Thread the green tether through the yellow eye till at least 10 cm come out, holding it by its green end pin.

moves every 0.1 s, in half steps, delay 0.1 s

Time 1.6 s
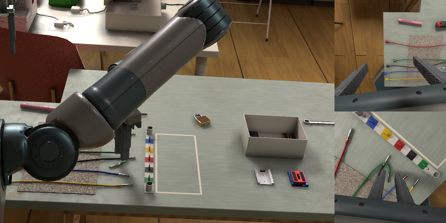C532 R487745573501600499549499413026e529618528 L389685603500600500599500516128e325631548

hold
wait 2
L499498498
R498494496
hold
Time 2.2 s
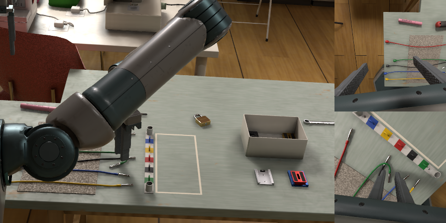C532 R487745573500600500549500413026e529619528 L389685603500600500599500516128e325631548

hold
hold
R498512496500498500489
R498526496500494500500
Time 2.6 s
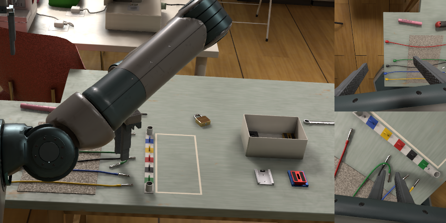C532 R487745573500600500549500413026e529618528 L389685603500600500599500516128e325631548

R498536496
R499534498
R499526498
R499516498
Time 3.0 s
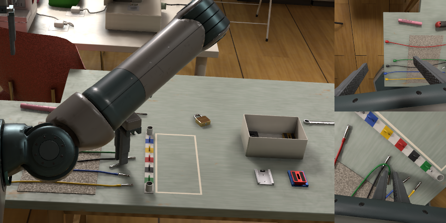C532 R487750573500600499551499414015e528621531 L389685603500600500599500516128e325631548

hold
hold
R499498498
R499498498500498500485
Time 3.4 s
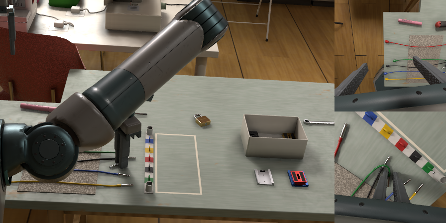C532 R487753573500600500551500414015e528622532 L389685603500600500599500516128e325631548

hold
hold
hold
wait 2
R499490498
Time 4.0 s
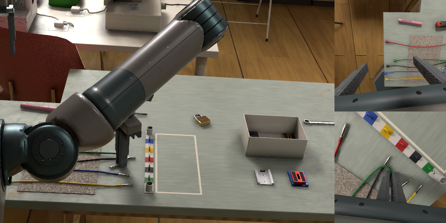C532 R487753573500600499552500415006e528622532 L389685603500600500599500516128e325631548

R499478498502496499500
R501460502502482499500
R504446509500464500500
R507438521500432500500
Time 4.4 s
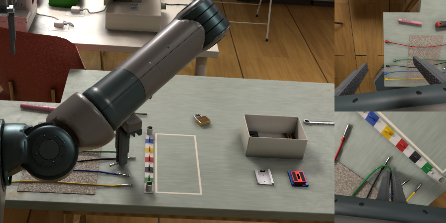C532 R487750573500600500554500416006e529621530 L389685603500600500599500516128e325631548

R510440533500406500500
R513450540500384500500
R514464542500376500500
R514476542500372500500
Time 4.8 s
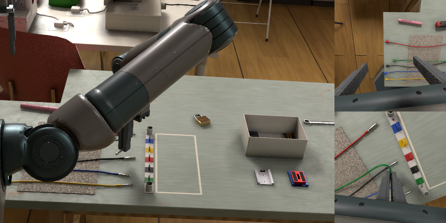C532 R489740578500600500587500451006e533621526 L389685603500600500599500516128e325631548

R514486542502370499500
R514496542502370499500
R515504544502372499500
R514516542502376499500
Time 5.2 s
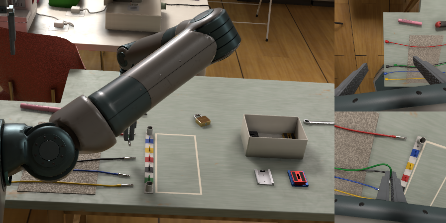C532 R491738585499600500597501524006e535626526 L389685603500600500599500516128e325631548

R513524540502382499500
R513536534502396499500
R510542528502412499500
R506546519502436499500
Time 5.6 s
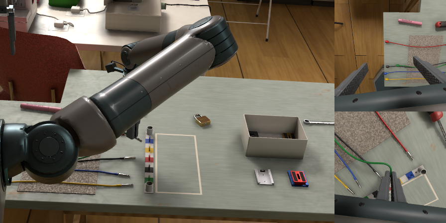C532 R494742593500600499558501581006e534632530 L389685603500600500599500516128e325631548

R503544512502458499500
R501534506
R501522502
R499510498500496500500
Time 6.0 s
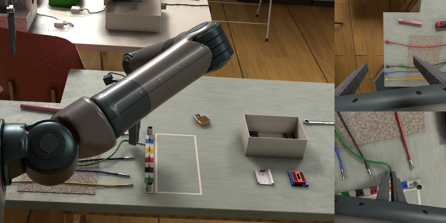C532 R495750596500600500532500595006e533637534 L389685603500600500599500516128e325631548

R498502496500498500500
hold
hold
hold
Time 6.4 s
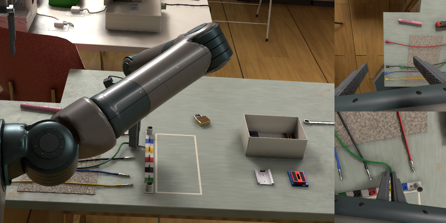C532 R495751596500600500530500595006e533638535 L389685603500600500599500516128e325631548

R503496497
R509498496
R516498493
R522498490
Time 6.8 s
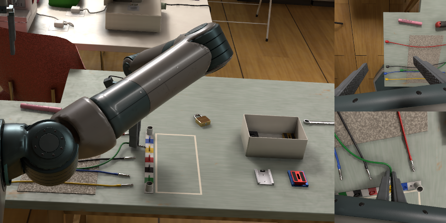C532 R496751596500600500530500595006e533638534 L389685603500600500599500516128e325631548

R526498489
R527498488
R526498489
R522498490
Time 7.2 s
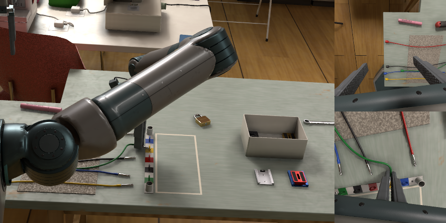C532 R500751594500600500530500595006e536639531 L389685603500600500599500516128e325631548

R515500494
hold
hold
hold
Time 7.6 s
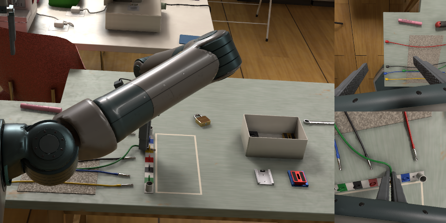C532 R503752593500600500530500595006e538639529 L389685603500600500599500516128e325631548

hold
R499496498500500500518
hold
hold
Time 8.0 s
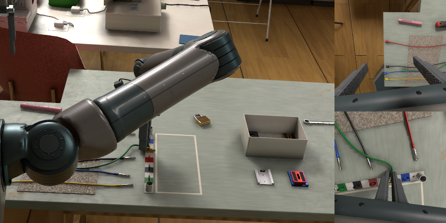C532 R503752593500600500530500595023e538639529 L389685603500600500599500516128e325631548

R498496496
R502498495
R512500493
R524500490
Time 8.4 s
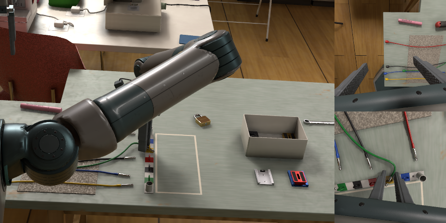C532 R503752593500600500530500595024e538639529 L389685603500600500599500516128e325631548

R536500487
R537498484500510500500
R533496481502530499500
R522496481502546499500
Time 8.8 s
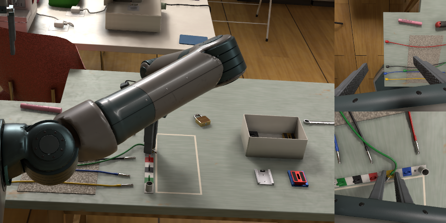C532 R508752592500600500531500595024e541641526 L389685603500600500599500516128e325631548

R512498484500550500500
R504498489500538500500
R501498493500522500500
hold
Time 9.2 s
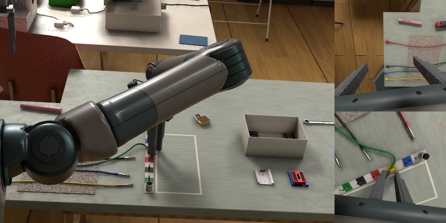C532 R511752589500600500555500584024e543641523 L389685603500600500599500516128e325631548

hold
hold
R499496498500500500477
hold
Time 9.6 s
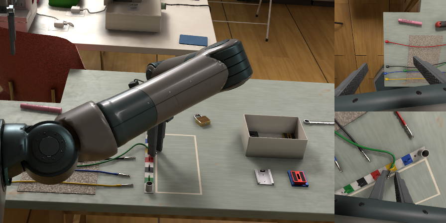C532 R511752589500600500558500581024e543641522 L389685603500600500599500516128e325631548

hold
hold
hold
R502498495
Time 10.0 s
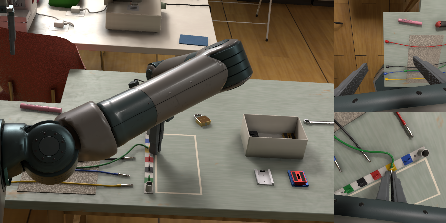C532 R512752589500600500558500581006e543641522 L389685603500600500599500516128e325631548

R506498493499500498500
R513496490496500500500
R519494487491500500500
R520492485482508499500
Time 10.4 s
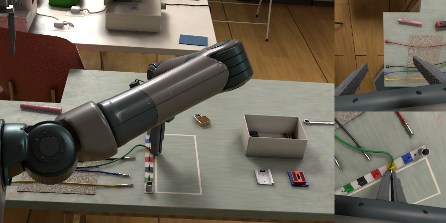C532 R512752588500600500558500581006e544641522 L389685603500600500599500516128e325631548

R517492484477518497500
R511490486473534494500
R507490486473546492500
R505488487473556488500
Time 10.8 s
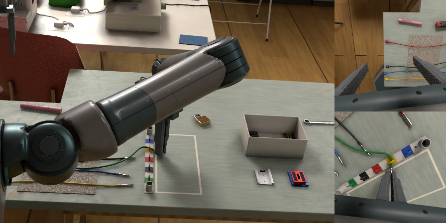C532 R516751586500599488565509575006e541640525 L389685603500600500599500516128e325631548

R504488485474562485500
R505488491472564482500
R505490498473564479500
R507490510479564477500
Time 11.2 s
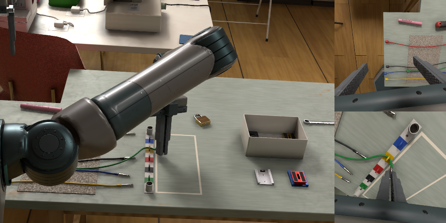C532 R516750584500596472587514547006e535638533 L389685603500600500599500516128e325631548

R511494519489566474500
R521496532497568473500
R530500544507566475500
R541504550522558480500
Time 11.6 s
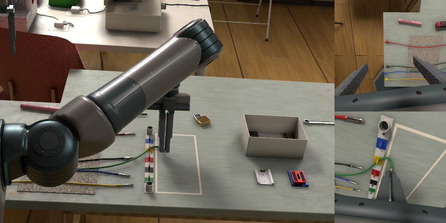C532 R519749586500592462600503509006e527639541 L389685603500600500599500516128e325631548

R552508549539546485500
R562512542553530492500
R565514535556514497500
R560512526544504500500
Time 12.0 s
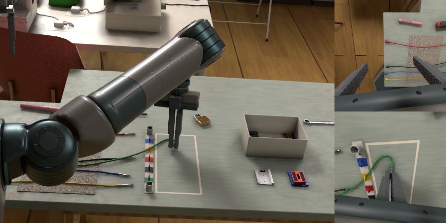C532 R527750595500598479598495479006e531638537 L389685604500600500599500516128e325631548

R553508521529500501500
R543504518
R534500513
R524498509
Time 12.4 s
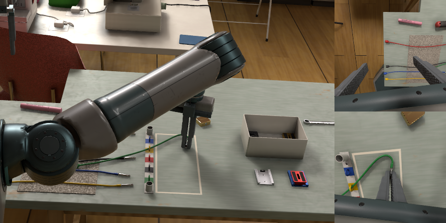C532 R537752600499600499597500477006e540640527 L389685603500600500599500516128e325631548

R515498504
hold
hold
R499496498502500499500
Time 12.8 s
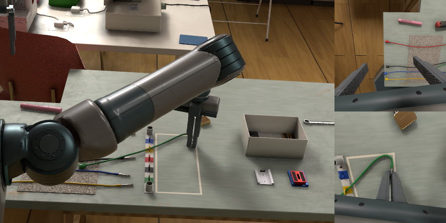C532 R540753601500600500597500477006e540641528 L389685603500600500599500516128e325631548

hold
hold
R498496496500500500518
hold
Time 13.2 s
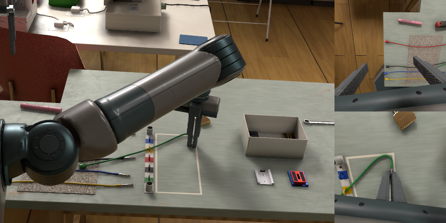C532 R540753601500600500597500477006e540641527 L389685603500600500599500516128e325631548

hold
hold
R499494498
R499476498
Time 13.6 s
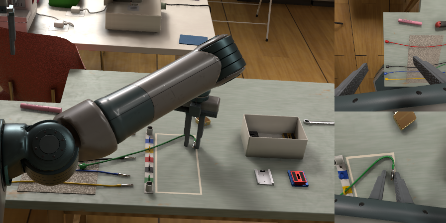C532 R540753601500600500597500477024e540641527 L389685603500600500599500516128e325631548

R499452498500500500537
R499416498
R498390496
R497376497
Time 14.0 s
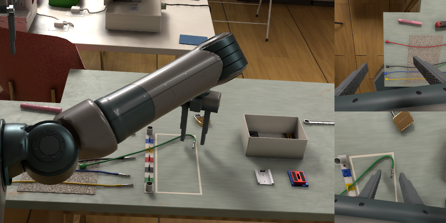C532 R540747601500600500597500477061e541638525 L389685603500600500599500516128e325631548

R497376497e494452481
R499398498e491460489
R499424498e489470496
R498458496
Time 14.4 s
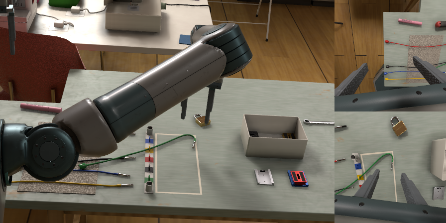C532 R540726601500600501597500477061e541630520 L389685603500600500599500516128e325631548

hold
hold
hold
hold
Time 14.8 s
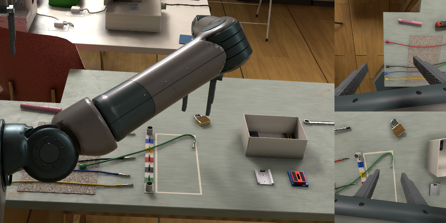C532 R540722601500600500597500477061e540628519 L389685603500600500599500516128e325631548

R499496498
hold
hold
hold
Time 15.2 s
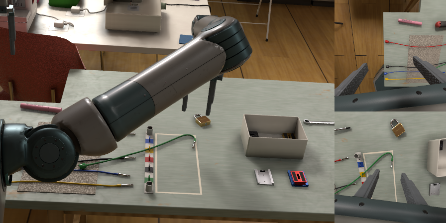C532 R540721601500600500597500477061e540628519 L389685603500600500599500516128e325631548

hold
hold
hold
hold
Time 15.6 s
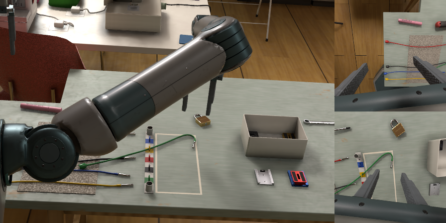C532 R540721601500600500597500477061e540628519 L389685603500600500599500516128e325631548

done
